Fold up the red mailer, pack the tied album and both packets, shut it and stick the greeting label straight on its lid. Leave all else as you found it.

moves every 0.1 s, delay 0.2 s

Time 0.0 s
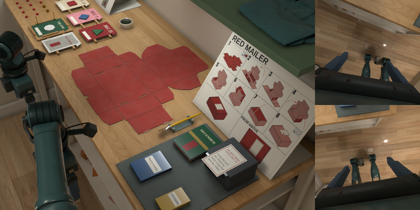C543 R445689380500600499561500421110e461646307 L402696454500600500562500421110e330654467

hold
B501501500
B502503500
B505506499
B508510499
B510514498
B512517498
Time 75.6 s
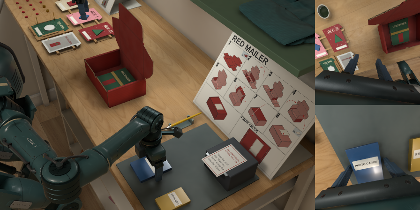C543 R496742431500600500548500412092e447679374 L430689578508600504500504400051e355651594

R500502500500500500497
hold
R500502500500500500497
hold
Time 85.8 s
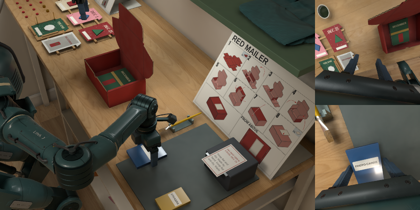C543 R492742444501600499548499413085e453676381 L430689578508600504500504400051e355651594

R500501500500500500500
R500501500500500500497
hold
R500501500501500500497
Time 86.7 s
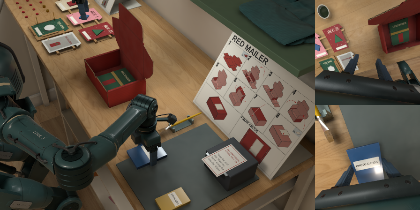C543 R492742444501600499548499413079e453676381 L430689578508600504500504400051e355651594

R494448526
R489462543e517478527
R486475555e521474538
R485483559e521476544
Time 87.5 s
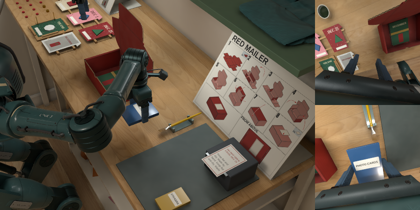C543 R483718476500600499549499413079e464660407 L430689578508600504500504400051e355651594

R477496560e505489554
R474499558
R473500558
R473501558501499499500
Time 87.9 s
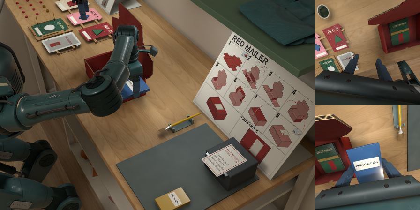C543 R474716502500600499549499413079e467655430 L430689578508600504500504400051e355651594

R473504558e491499557
R475509555e488502555
R483527543e491512544
R492543528
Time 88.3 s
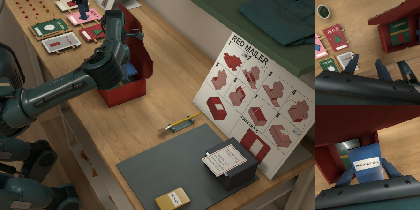C543 R462717526501600500550499413079e463655454 L430689578508600504500504400051e355651594

R499541512
R501529503
R501521500
R501519500
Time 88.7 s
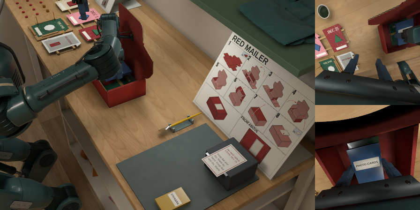C543 R458731536501600500550499413079e462663462 L430689578508600504500504400051e355651594

R501512500
hold
hold
hold
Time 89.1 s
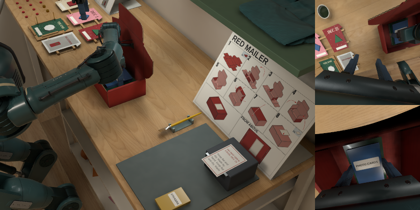C543 R458737536501600500550500413079e463666463 L430689578508600504500504400051e355651594

R500501499499500500514
hold
R500501500
R500501501500500500500
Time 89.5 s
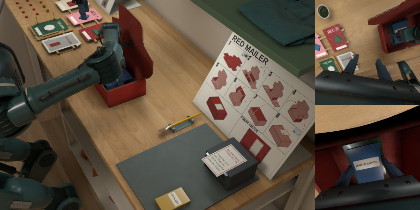C543 R459737536501600500550499413092e463666463 L430689578508600504500504400051e355651594

R500497500
R499474500
R499450496
R505445481500502500500e499469477
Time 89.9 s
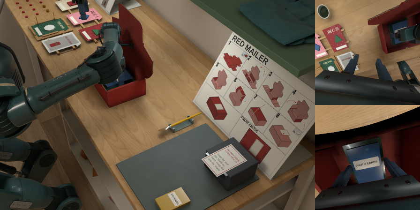C543 R458734536500600500550499413093e462664462 L430689578508600504500504400051e355651594

R512458463500505500500e505475462
R520476450500513500500e509485449
R523490442500520500500e509493443
R525497439500524501500e506498440
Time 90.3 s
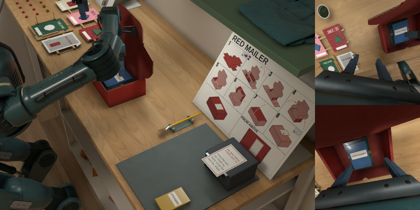C543 R463716523501600500542500409093e464654448 L430689578508600504500504400051e355651594

R525498439500524501500e502501441
R524499439500524500500e498503442
R523501438499524500517e494506444
R523504438499524500500e491509445
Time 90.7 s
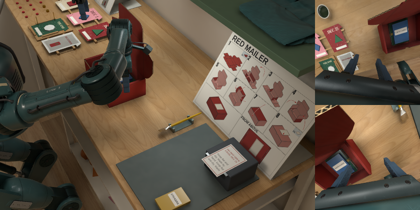C543 R474715497501600500508500400093e466654422 L430689578508600504500504400051e355651594

R523506439500524500500e488513447
R522506439500524500500e485515450
R522506438500524500500e483519453
R522506439500524500500e481519457
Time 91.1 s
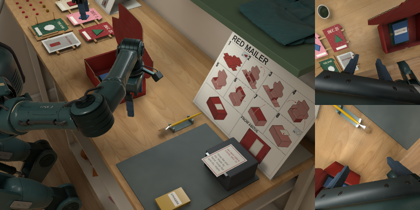C543 R484717471501600500473501404110e461659399 L430689578508600504500504400051e355651594

R522506438499524500500
R523506438499524500500
R523506438500524500500
R523507438500524500500
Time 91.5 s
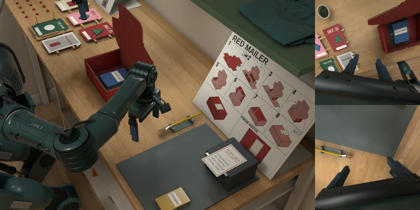C543 R494719445501600500441501419110e453668382 L430689578508600504500504400051e355651594

R522506439499523500500
R522506439499522500500
R523508440500519500500
R522517446500512500500
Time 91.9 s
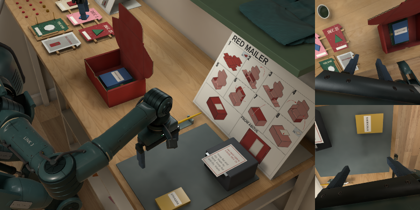C543 R504722420500600500418500443110e445677373 L430689578508600504500504400051e355651594

R520525457
R513519475
R505508491499499499500
hold
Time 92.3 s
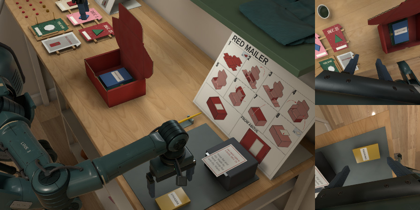C543 R512730401500600501412500453110e443680370 L430689578508600504500504400051e355651594

hold
hold
R501499500
hold
R500506499
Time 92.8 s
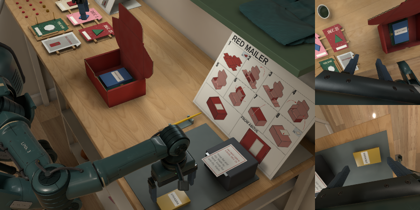C543 R512730401501600500412501452110e443680370 L430689578508600504500504400051e355651594

R500518496
R500528495
R501531497
R500524499
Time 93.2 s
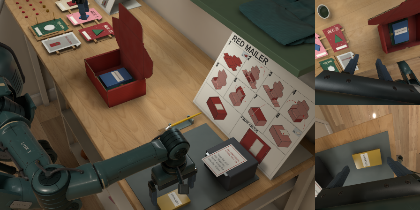C543 R512736400501600500412501452110e442681370 L430689578508600504500504400051e355651594

R500511500
R500502500
R500502500500500500497
hold
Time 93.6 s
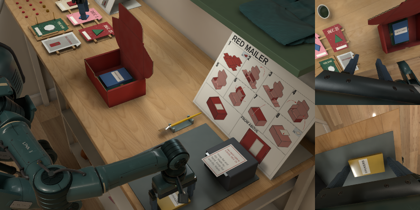C543 R512742400500600500412500452110e443682370 L430689578508600504500504400051e355651594

R501502500501500499497
hold
R501502500500500499497
hold
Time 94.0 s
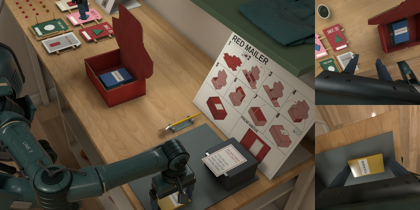C543 R512742400500600500412500452104e443682370 L430689578508600504500504400051e355651594

R501502501500500499497
hold
R501502501501500500497
hold
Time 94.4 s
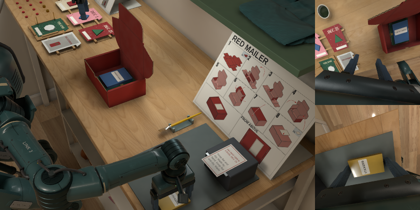C543 R512742400500600499412500452099e443682370 L430689578508600504500504400051e355651594

R501502500500500499497
hold
R501502500500500499497
hold
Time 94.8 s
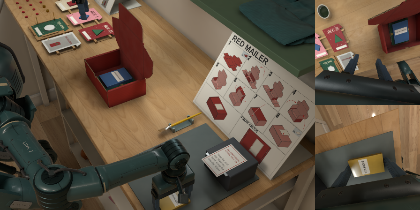C543 R512742400500600499412500452093e443682370 L429689578508600504500504400051e355651594

R501502500501500500497
hold
R501502500500500499497
hold
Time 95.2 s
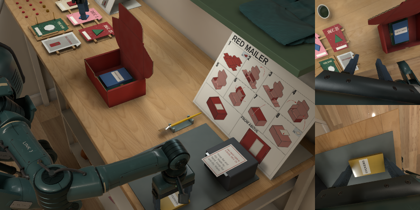C543 R512742400500600500412500452089e443682370 L430689578508600504500504400051e355651594

hold
hold
R500475503
R497451509501498499500
R491450528501490499500
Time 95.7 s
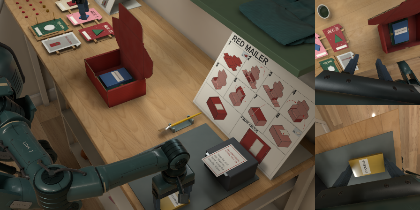C543 R512741400500600499412499452089e443681370 L430689578508600504500504400051e355651594

R484467546500481500500
R481482558499474500500
R479489561499471500500
R479493562500470501500e516483517
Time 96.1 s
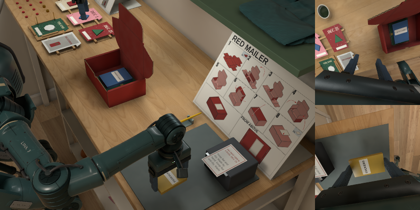C543 R507724413501600500423501437088e445678373 L430689578508600504500504400051e355651594

R479493563500470501500e519480522
R479492563500470500500e520479526
R478493562500469500500
R479493562501470500500
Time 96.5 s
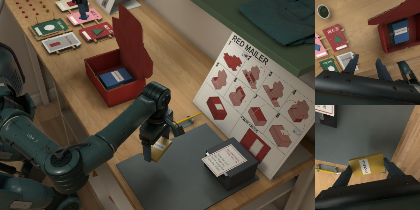C543 R498721439500600499457499410088e453671382 L430689578508600504500504400051e355651594

R479493562501470501500
R479493563500470500500e520481544
R479493563500470500500e518481548
R479494562500470500500e515485550
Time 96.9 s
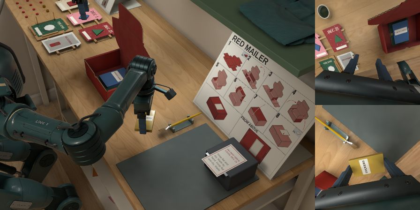C543 R488718465500600499500499400088e462663398 L430689578508600504500504400051e355651594

R478495561501471500500e512489552
R476497561501478500500e509491553
R474499560500485500500e505492555
R473500560e501494557
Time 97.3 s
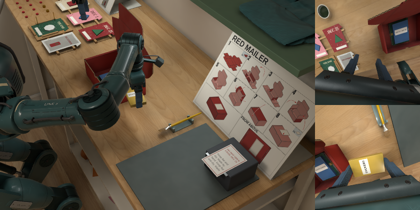C543 R479715492501600500542499409088e467658420 L430689578508600504500504400051e355651594

R472501560501498500500e497496557
R472501559501500500500e493497557
R473505557e490502557
R480521549e490509549
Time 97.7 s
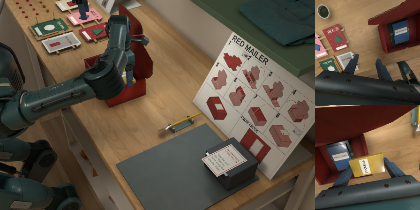C543 R466716517500600499550499413088e465656445 L430689578508600504500504400051e355651594

R488536538
R495535520
R500526507
R502521500
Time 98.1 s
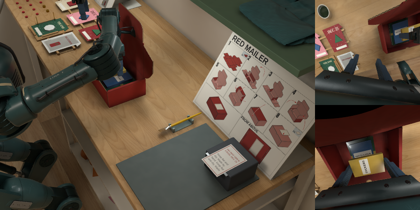C543 R458726536500600499550499413088e462661462 L430689578508600504500504400051e355651594

R502519499
R501512499
hold
R500500500
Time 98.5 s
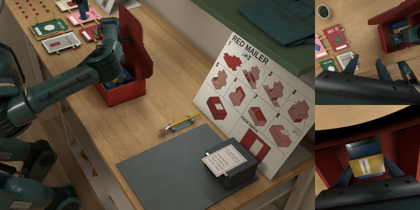C543 R458734536500600500550500413088e463665462 L430689578508600504500504400051e355651594

hold
R500500500500500500514
hold
hold
hold
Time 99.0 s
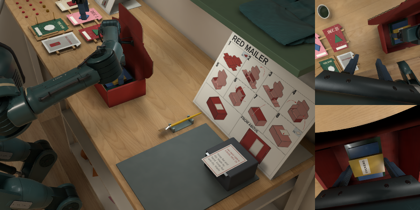C543 R458734536500600500550500413093e463665462 L430689578508600504500504400051e355651594

R500497500500499500460
R499480499500496499460
R498461498500492499460
R500452491500490498460
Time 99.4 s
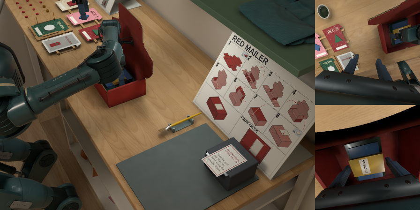C543 R458733536500600500551500414094e462664462 L430689578508600504500504400051e355651594

R503456482500490498500
R507465470500490499500
R511474461500490499500e506486459
R513479456500490499500e506489455
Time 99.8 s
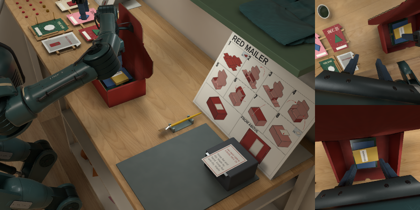C543 R459715531503600501563499422058e463655453 L430689578508600504500504400051e355651594

R513480456500490498500e504493455
R515479458500490498500e502496456
R517478459500490499500e500497459
R519476461500490499500e498498462
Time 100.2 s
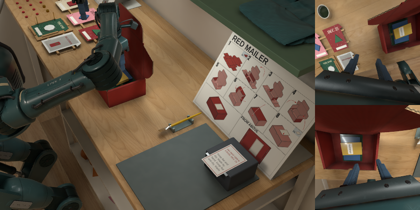C543 R465706513505600502573497432050e465652434 L430689578508600504500504400051e355651594

R521474463500490498500e496499466
R522474464500490498500e495499469
R521475467500491499500
R513484479500494499500
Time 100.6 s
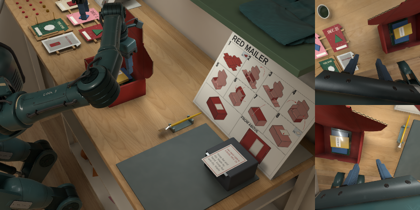C543 R474695497507600504583496444050e464651418 L430689578508600504500504400051e355651594

R505494492
hold
hold
hold
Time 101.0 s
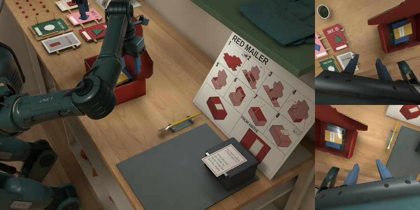C543 R478689489508600505587496450050e463652414 L430689578508600504500504400051e355651594

R506504507504502505528 L509503499493498499540
R511507514509503509500 L519506499487496497540
R514510517512503511500 L524508499484495496540
R513509517513503511500 L523508498484495496536
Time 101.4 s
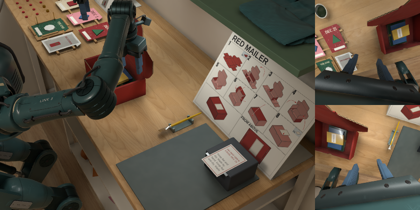C543 R480691492502599510585504448063e464654415 L433690577510599495503495400064e357653595

R513508516513503511500 L522507497484495497500
R513508516512504511500 L523508498484495497500
R513508516512504511500 L523508499484495496500
R513508517512503510500 L522508499485495496500
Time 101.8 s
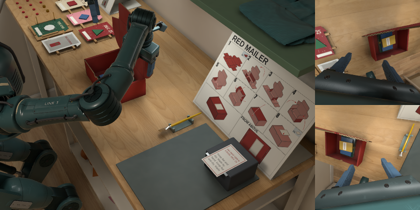C543 R486694499486595528580528447078e467660416 L443694577516595473509471405100e362659595

R513509517509502507500 L522508500489496497500
R513509516 L522509501494498499500
R513509516502501501500e503501517 L522509502
R512508517501500500494 L522509501499500499494
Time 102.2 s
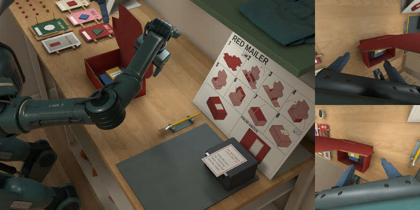C543 R491698506477589540575542449078e469665420 L452697577521589459512456411100e368665594

R501505522500500500500 L520506489
R490502527500500500489 L517502477500500500486
R490500518 L509499481e507494493
R496500504500500499489 L500500493501499500482e499495500
